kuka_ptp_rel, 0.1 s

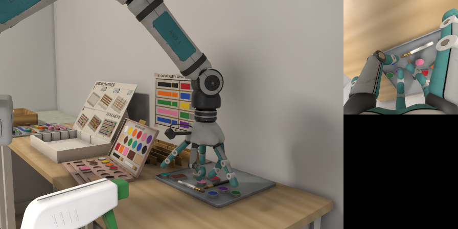R joints 11 45 93 0 42 -38, 625 -113 59, 0 0 -100, 90 44 0, 27, tips 0 -20 145, 110 -36 132, 13 17 145, -13 18 145, -110 -36 131. Torso joints 681. Base. Camera 178 -809 347, 44 88 -15, 90 -44 2

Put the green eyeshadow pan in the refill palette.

PTP_REL {A1 0.85, A2 3.07, A3 -5.18, A4 0.09, A5 2.11, A6 -2.70}
GRIP(30.7)
